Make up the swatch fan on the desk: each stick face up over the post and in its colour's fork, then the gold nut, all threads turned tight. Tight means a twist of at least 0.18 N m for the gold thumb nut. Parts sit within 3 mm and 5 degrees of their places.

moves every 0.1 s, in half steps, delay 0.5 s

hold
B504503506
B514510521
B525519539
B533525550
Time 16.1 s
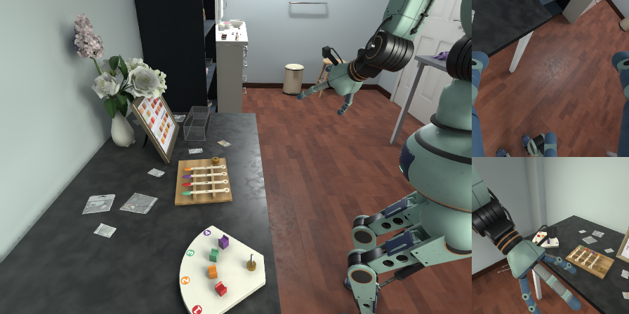C532 R570568455475561575594495535142t500418647i571541647m429541647e616450422

B536528554
B531524547
B521515531
B508506513
hold
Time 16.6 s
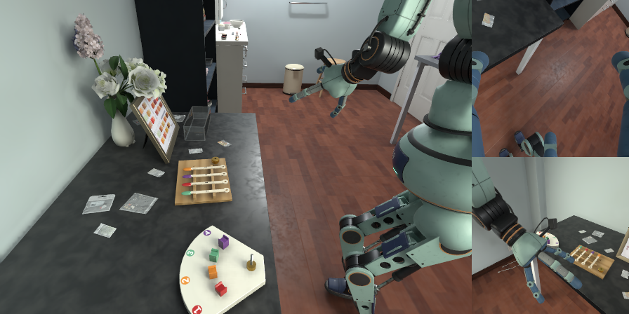C532 R559568447469561573591495542142t500418647i571541647m429541647e610450418

hold
hold
hold
hold
hold
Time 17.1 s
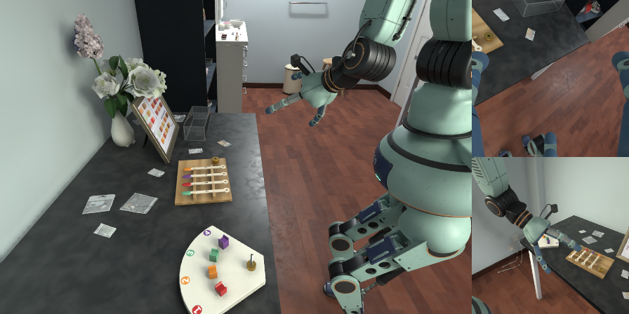C532 R542569431461561569585495553142t500418647i571541647m429541647e594450408

hold
R500506500
R502520500e502518502
R502534498e507538505
R504546499e505550505
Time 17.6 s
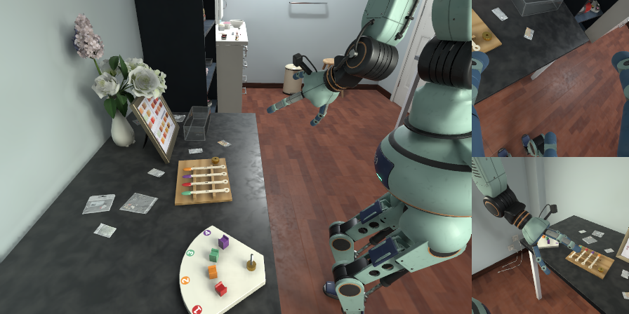C532 R543568432461561569585495553142t500418647i571541647m429541647e595450408

R502550500500500500500e496550501
R496546501e496544501
R496538501e502540502
R500538500e502540502
R500538500e500540502
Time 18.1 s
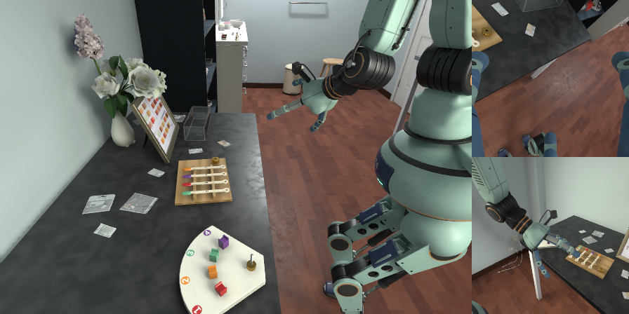C532 R543574432461562569585495553142t500418647i571541647m429541647e594455408

R498538500e500538502
R498536500e500538502
R500530500e507534505
R500516500e511522506
Re508508503
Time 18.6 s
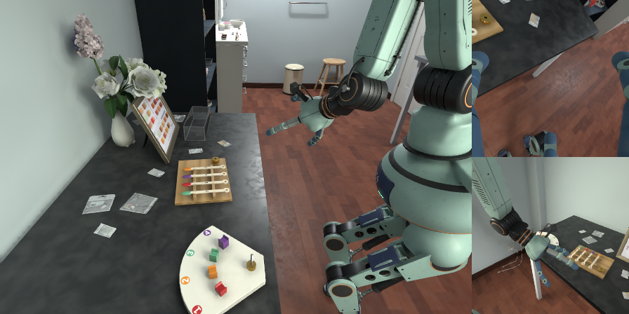C532 R543586432461562569585495553142t500418647i571541647m429541647e594467409

hold
hold
hold
R498498502495508507500t500502500i498499500m502499500
R496496501489518514500t500512500i490494500m510494500
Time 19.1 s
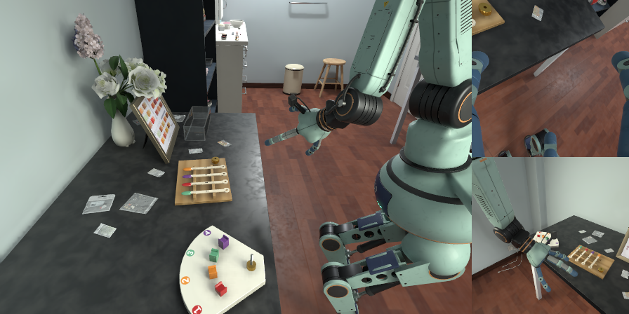C532 R543593432461562569585495552142t500418647i571541647m429541647e595476410

R492494499484526522500i490494500m510494500
R490492498481532527500t500510499i491495499m509495499
R490492498478536531500t500507499i491495499m509495499
R490492498476536530500t500506500i490495500m510495500
R488492498477538528500t500506500i489494500m511494500
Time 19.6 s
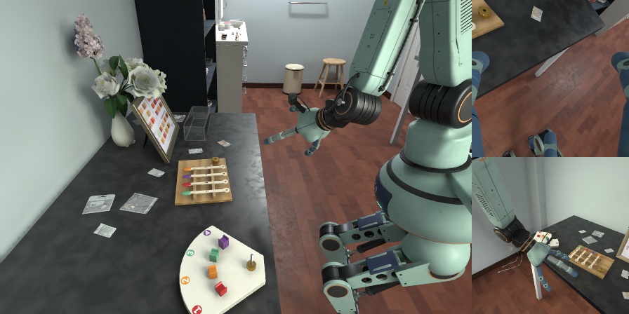C532 R543593432462562569587499549142t500420647i569540647m431540647e596476410

R488492498479538529500t500506500i489494500m511494500
R486492498479538529500t500507500i490494500m510494500
R489494496479536529500t500508500i490494500m510494500
R489494496479536529500t500508500i490494500m510494500
R489494496479538527500t500509500i490494500m510494500
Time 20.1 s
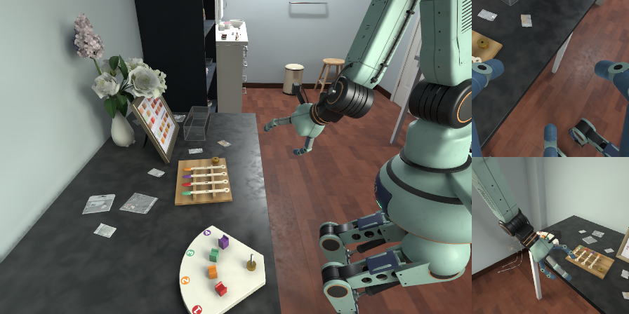C532 R540591431467567567594530517109t500435646i553531647m447531647e598475412

R487492496479540527500t500509500i490494500m510494500
R485494493479538527500t500512500i490494500m510494500
R485494493479538527500t500512500i490494500m510494500
R485494493481538525500t500512500i490494500m510494500
R483494493481540527500t500512500i489494500m511494500
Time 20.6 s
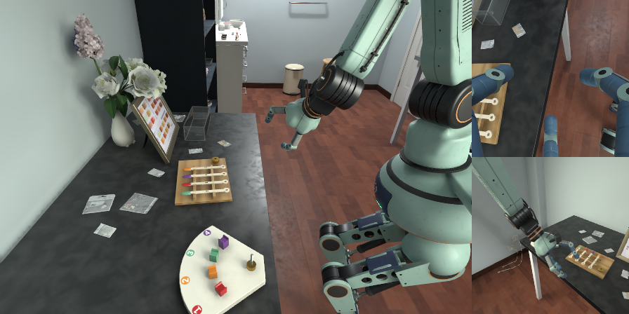C532 R537589430472572563581553476078t500447646i538522647m462522647e599474413

R485494493479542527500t500512500i490494500m510494500
R485494493479540525500t500512500i495497500m505497500
R483494493479540525500t500512500i496498500m504498500
R481494493479542525500t500502499i496498498m504498498
R481494493479542525500t500502498i493496497m507496497
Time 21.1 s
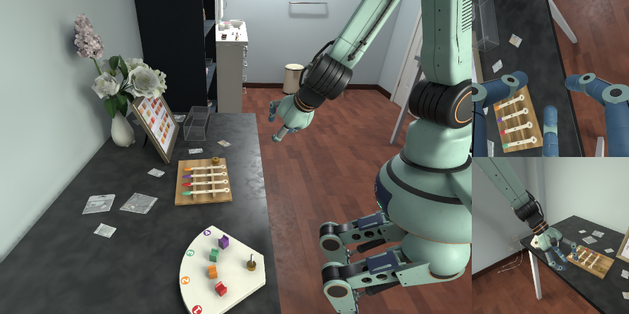C532 R533588428476577559550562439043t500464647i523513647m477513647e600474414

R481496493482540523500t500501499i498499499m502499499
R479494492482542523500t500506499i496498498m504498498
R479496490480542523500i498499499m502499499
R479496490480542523500
R479496492480544523500t500500502i505502503m495502503
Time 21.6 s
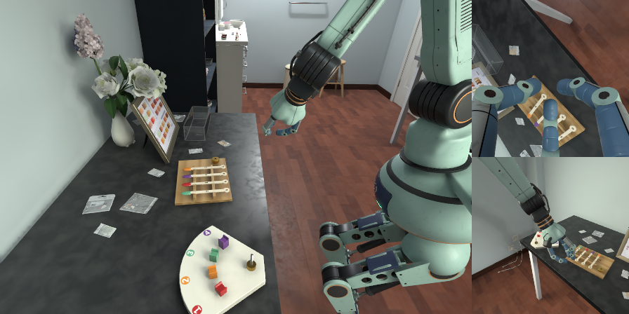C532 R529586426478583552507554416020t500478646i514508646m486508646e600474415

R477496492480542521500t500499501i501500501m499501501
R477496492480542521500t500499501i504502502m496502502
R475496492480544521500
R475496492480544519500
R475496492480544519500
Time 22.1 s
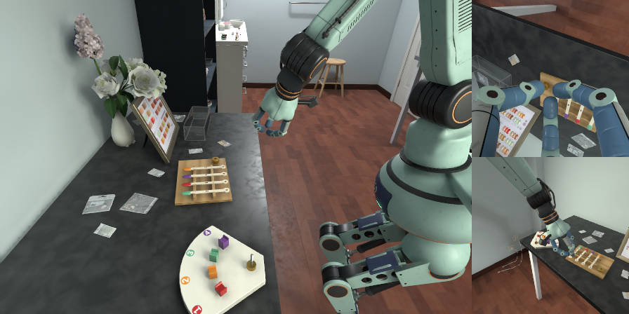C532 R523585423479587544462534414010t500484645i510506644m490506644e599474415

R473496493480544519500
R473498493481544517500
R473498493481544515500
R473498493481544517500
R471500493481546517500
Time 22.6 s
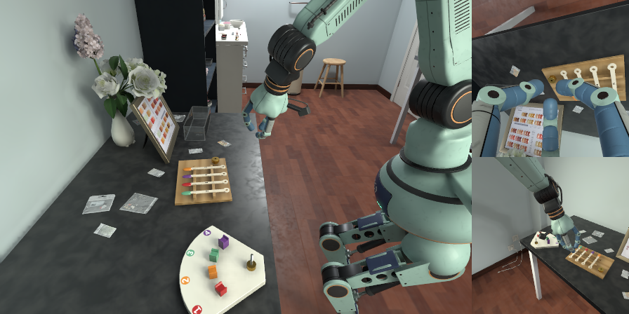C532 R517584421479591536425509434017t500483646i514508646m486508646e597475416

R471500493481546515500
R471500493481544513500
R471502493480546513500
R468504494480548513500
R467504494481546513500
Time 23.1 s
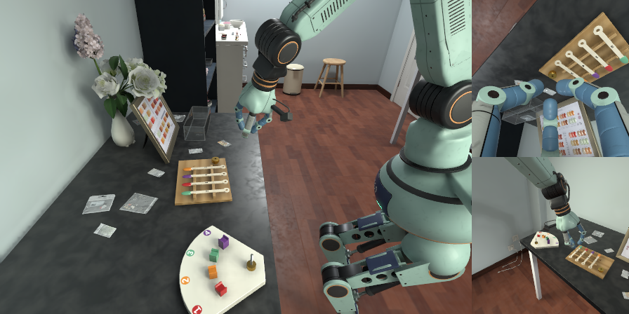C532 R509583418478594528405486472018t500483646i514508646m486508646e593477416

R467506494482546511500
R466508496480546509500
R466510496480548509500
R466512496480548509500
R464514496481548507500
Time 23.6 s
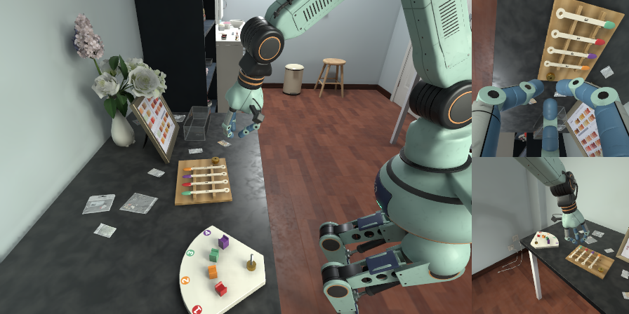C532 R501584416478595520405474519018t500483646i514508646m486508646e588479416

R464518496481548505500
R464524498481548503500
R464528498482548501500
R464536498482548497500
R464546498483546493500
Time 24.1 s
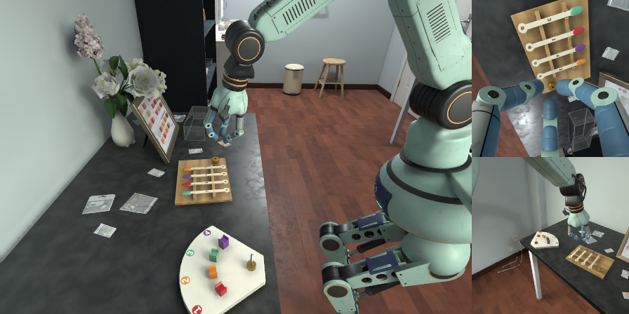C532 R491586414478597512426475563018t500483646i514508646m486508646e581484416

R468564496486544487500
R474576497489540482500
R484570497493526481500
R494552497497512485500
R500528498497504491500
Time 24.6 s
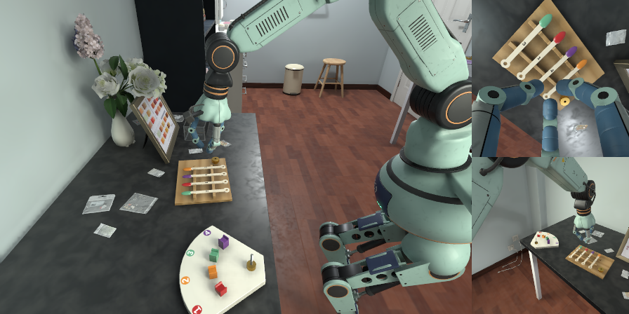C532 R481594413483599505463489592018t500483646i514508646m486508646e570492416

hold
hold
R500500502
hold
hold
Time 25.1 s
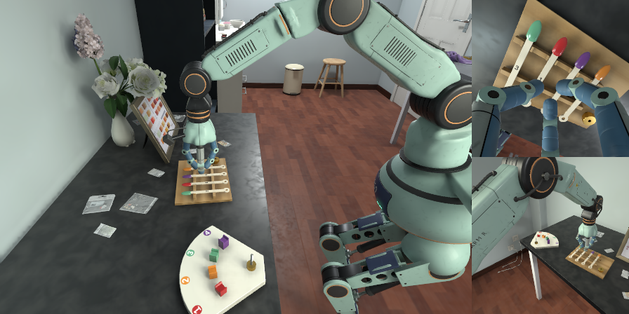C532 R477611412499600500487500599018t500483646i514508646m486508646e556510417

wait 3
Rt500497500i498499500m502499500
hold
Rt500497500
Rt500497500i498499500
Rm502499500
hold
Ri498499500
Rm501499500
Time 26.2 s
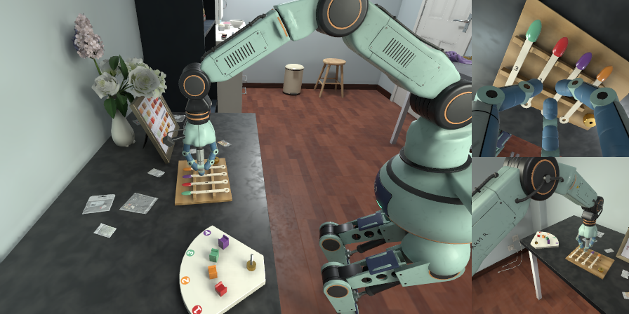C532 R477611412500600500486500599017t500480646i513508647m487508647e555511417

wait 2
R506518501
R512534500
R514540500
R513538498
R506532499
R502524498
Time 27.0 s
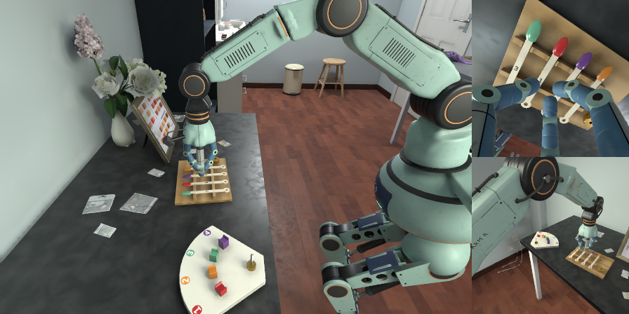C532 R477611412500600500486500599015t500478646i510506647m489506646e555511417

hold
R500504500
R500502500500498500500
hold
hold
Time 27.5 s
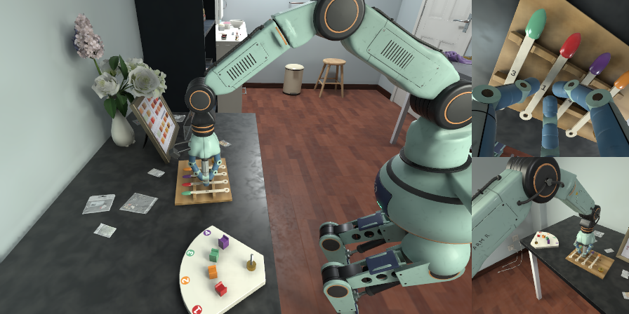C532 R480620412500600500486500599015t500478646i510506647m489506646e554513417

Rt500501501i498499500m501499500
hold
Rm501499500
Rt500501501m501499500
Rt500502500
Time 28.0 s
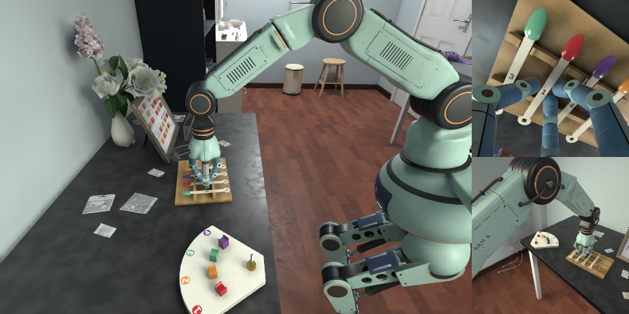C532 R480622412500600500486500599014t500478646i510506647m491505646e553514417

Rt500502500m500500501
Rt500503500m499501501
hold
Rt500503500m498501501
Rt500504499m497501501
Rt500505498i501500500
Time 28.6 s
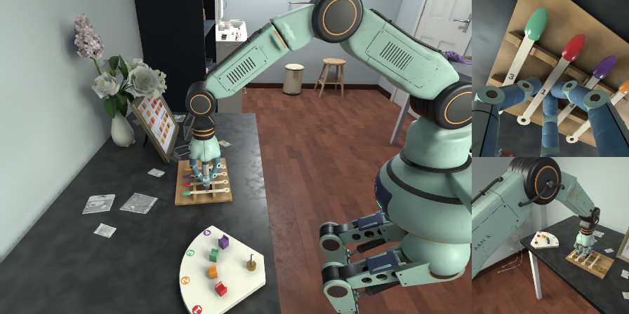C532 R480622412500600500486500599010t500479647i508505647m493504646e553514417

Rt500505498i501499500
R500498500t500505498m497500501
R500490500t500505498i501497500m497499501
R500480500t500505498i500497500
R500468500
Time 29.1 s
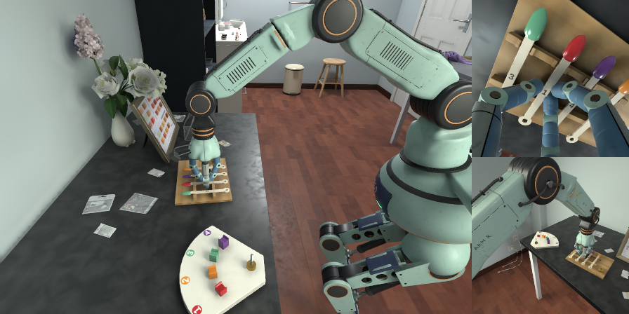C532 R480622412500600500486500599009t500482648i508505647m492505647e553514417

R500462500
R500474500
hold
R500500500
hold
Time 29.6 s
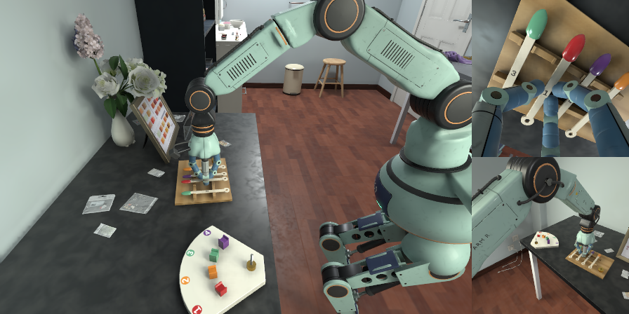C532 R480619412500600500486500599010t500484647i509506647m490506647e554513417

hold
R502494498501500508500
R503488496499498516500
R504480489497494526500
R507476481498492532500
R511474470496492536500
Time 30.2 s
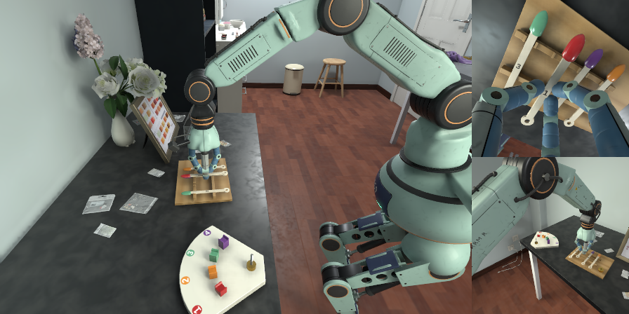C532 R480615412500600500486500599010t500484647i509506647m490506647e556510417

R514476456494490533500
R519476436494486532500
R522478419493482527500
R523480405493480515500
R524484397495480505500
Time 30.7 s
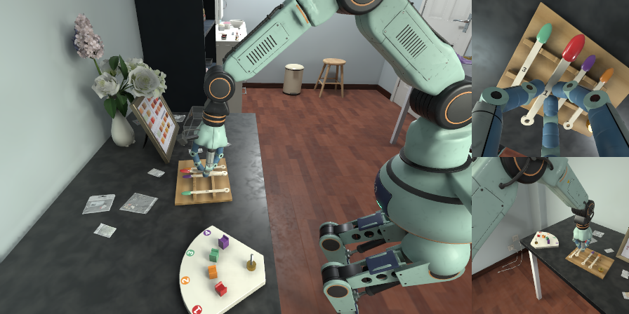C532 R481610409479598498482498598010t500484647i509506647m490506647e563500417

R524490397496480501500
R525496395496480499500
R525498393496480499500
R525500395496480497500
R525504395497480495500
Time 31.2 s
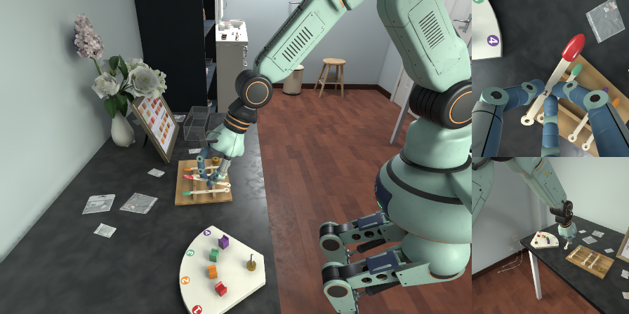C532 R486604388458590487467498595010t500484647i509506647m490506647e573490412

R522508396499480492500
R519512404509482483500
R516514418516484476500
R511516437519488475500
R506516454521490473500
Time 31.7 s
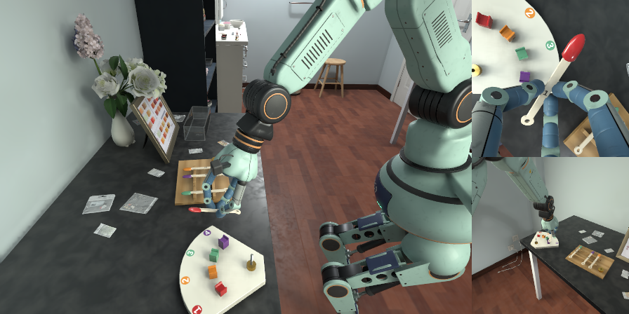C532 R493603359462590478451501587010t500484647i509506647m490506647e575490403

R504516466523492474500
R502516476523494476500
R500514486518496481500
R499512494513498486500
R500508498
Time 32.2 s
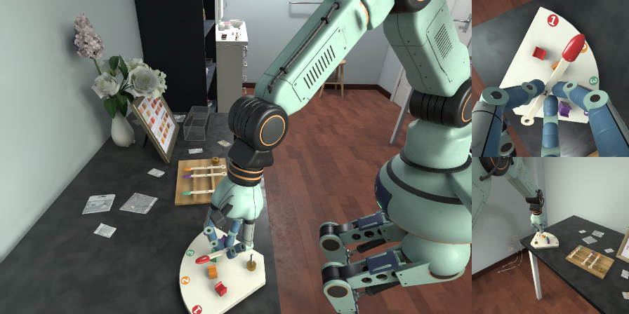C532 R498607337483597485439501579010t500484647i509506647m490506647e570498390

hold
hold
hold
R500508498
R501516496
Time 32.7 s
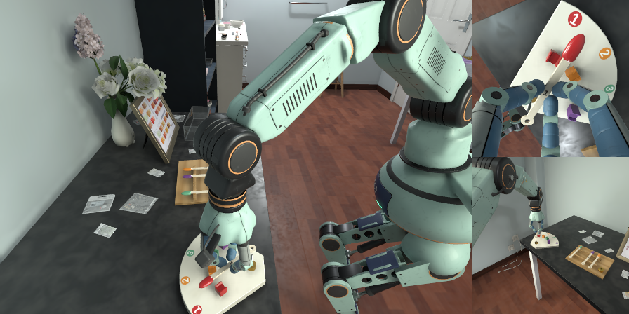C532 R499610333501600501435500576010t500484647i509506647m490506647e563513379

R501516496
R500510498
R500508500
R500508500
hold
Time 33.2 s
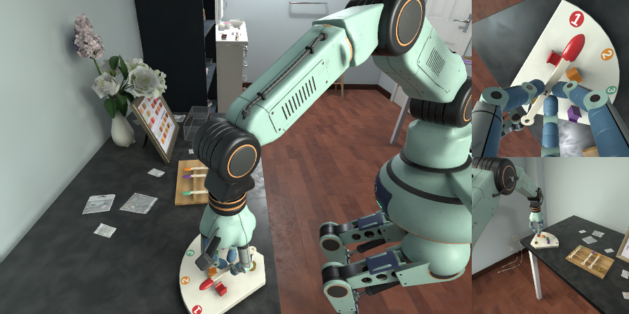C532 R500612333501600501435500576010t500484647i509506647m490506647e563514379

hold
hold
R502508500
R502518500500498502500
R502524500
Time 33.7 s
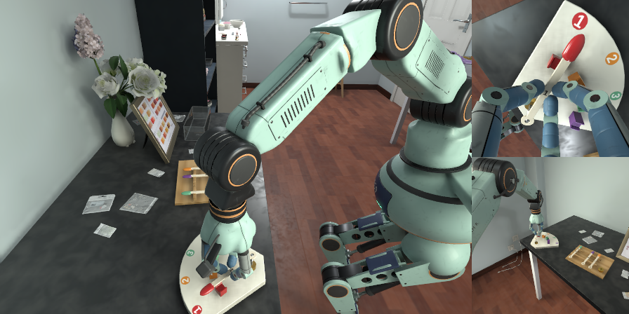C532 R500615332501600501435500576010t500484647i509506647m490506647e562515378

R500524500
R500520500
R500516500
hold
hold
hold
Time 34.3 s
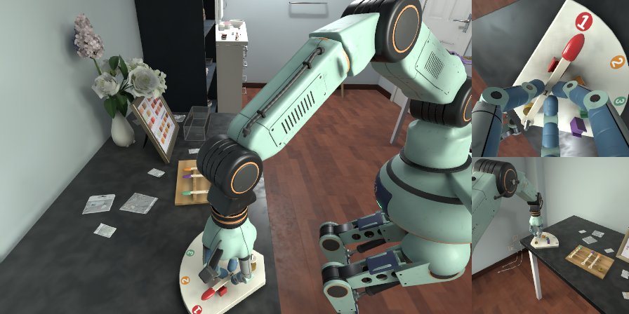C532 R500618332500600501435499576010t500484647i509506647m490506647e562516378

hold
R498502500500502500500
hold
hold
hold
Rt500498500i502500500m499500500
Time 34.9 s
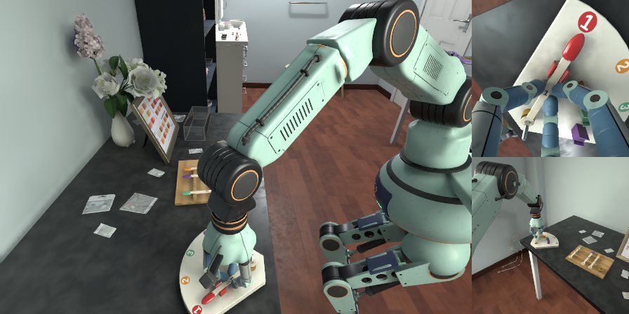C532 R500621332500600501435499576010t500484647i509506647m490507648e561518377

Rm498500500
Ri503499500
Rt500498500m499499500
Rt500498500m501499499
R500500500t500498500m502499499
Rt500498500i502499500
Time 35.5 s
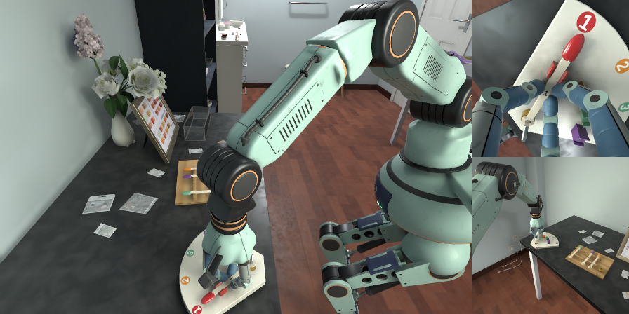C532 R500621332500600501435499576010t500483647i509506647m489507648e561518377

hold
Ri502500500
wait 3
Ri501500501
R500500498i500500501
hold
hold
Ri500499499m501499499
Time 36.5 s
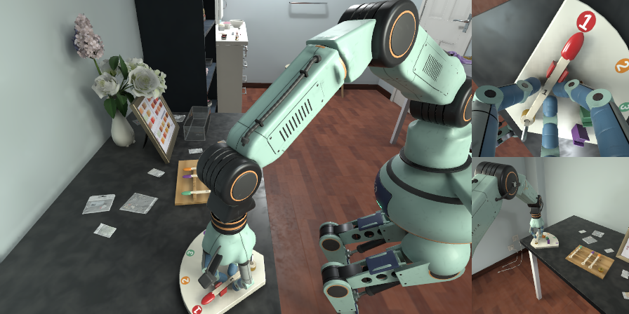C532 R500621332500600501435499576015t500478647i510506647m489506647e561518377

Ri501499500
Ri502499500
R500500502m501499499
R497500504
R497496504i502499500m501499500
R500492502
R500484500495502503500i499500500m500500501
R500476502490502508500
R500472512485504516500
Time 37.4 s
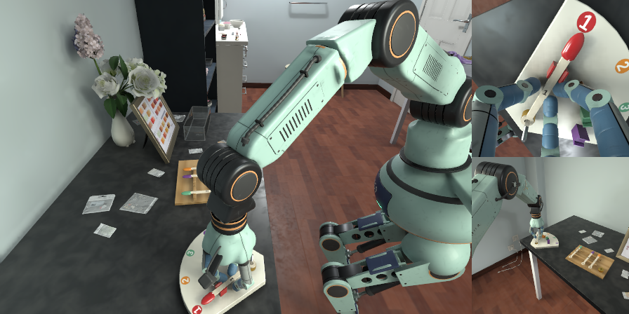C532 R500621333500600501435499576014t500478647i510506647m490506646e561518377

R500472522478506522500
R498474536475508528500
R493476550475510528500
R488476571479512527500t500501500
R484476591484514524500
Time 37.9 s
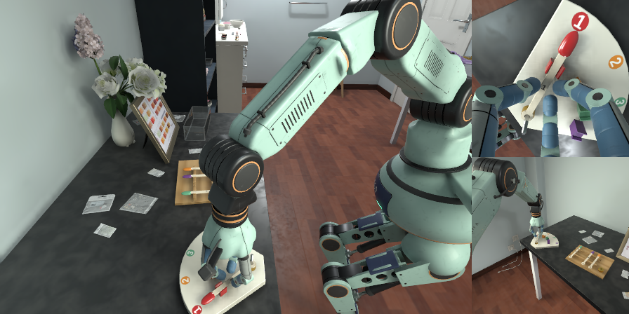C532 R499618333497600498436500577014t500478647i511505647m490505647e562514379

R480480602489516516500
R479486606496518511500
R477490608501518506500
R477492608506516503500
R476494612506516501500
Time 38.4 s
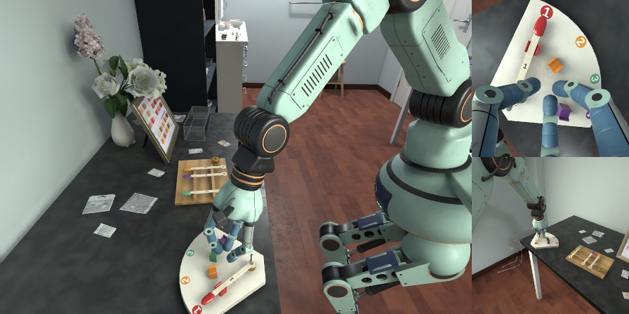C532 R497611344473594478442502582014t500478647i510505647m490505647e570497393

R477498610506518501500
R477500610506518501500
R477502610508516501500
R477504608508516499500
R477506610507518495500
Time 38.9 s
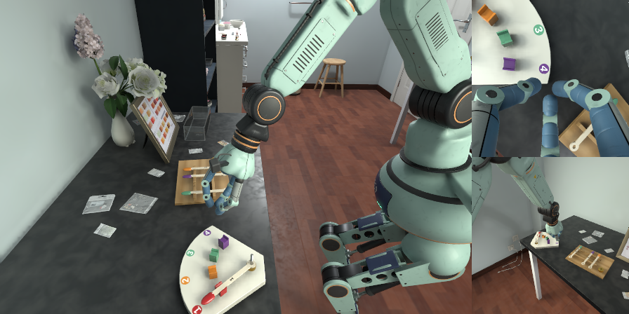C532 R490607373460590480456500590013t500479647i510505647m490505647e573490407

R475510607506518487500
R476514599506516477500
R479516584505514470500
R483518564502512466500
R486518544500510464500
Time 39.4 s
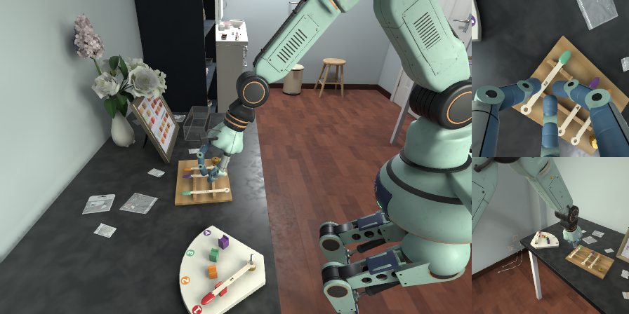C532 R484607403457590491470495595013t500479647i510505647m490505647e572491416

R491518531500508465500
R493516517499504471500
R496514510500502480500
hold
hold
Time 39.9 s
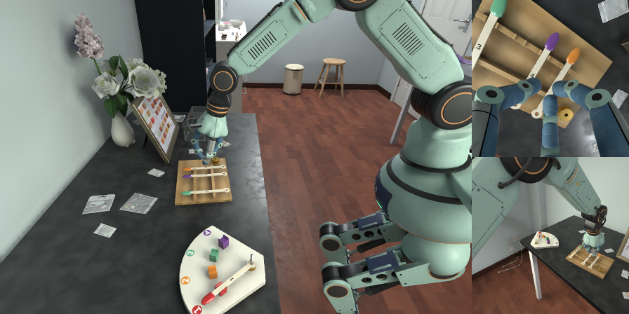C532 R478611427478598500483497598013t500479647i510505647m490505647e563501424

hold
hold
R500514500
R500526500
R500528500
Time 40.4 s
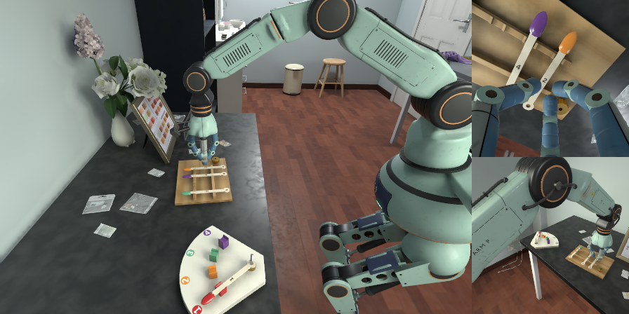C532 R477615432500600500486500599013t500479647i510505647m490505647e554513426

R500524500
R500520500
R500516500
R500508500
Rm499500500
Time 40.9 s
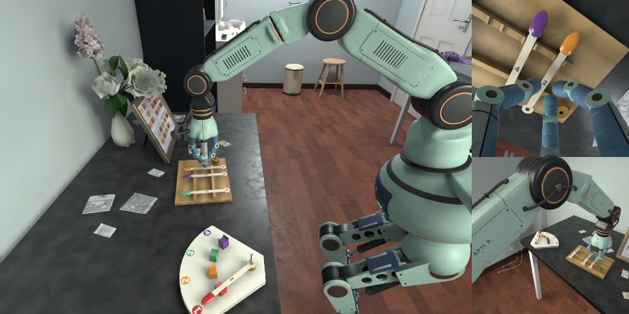C532 R477617432500600500486500599013t500479647i510505647m490505647e553515426

Rm498501500
hold
Rt500502500i498500500m500500501
Rm501499500
Rt500503500
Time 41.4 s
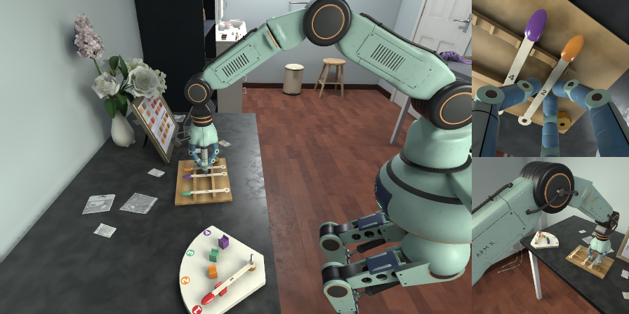C532 R477622432500600500486500599013t500479647i510505647m491505647e552517426

Rt500503500m501499500
hold
Rt500504499m501498500
Rt500505498i499498499
Rt500505498
Rt500505498i500497499m500498499
Rt500505498m499498500
Rm498498500
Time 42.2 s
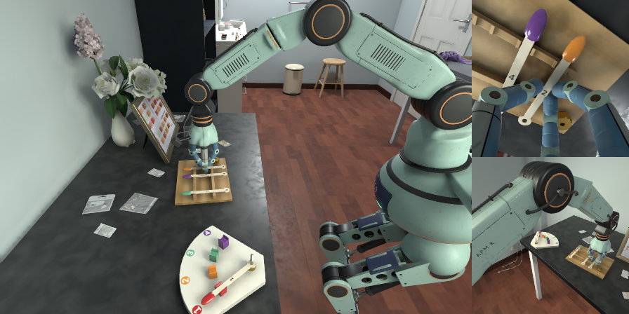C532 R477622432500600500486500599010t500482648i509506647m492505647e552517426

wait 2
R500492500
R500480500
R500466500
R500462500
R500476500
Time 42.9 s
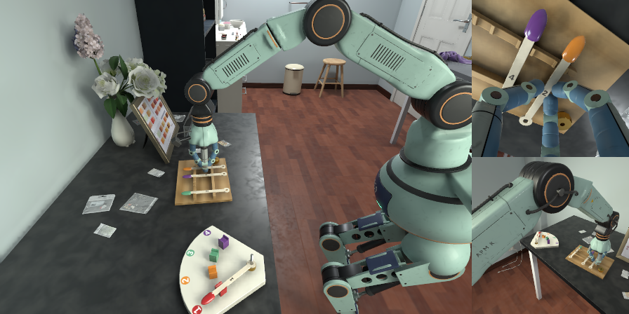C532 R477622432500600500486500599009t500483647i509505647m491505647e552517426

R500490500
hold
hold
R500494498501500506500
R501488496501500516500
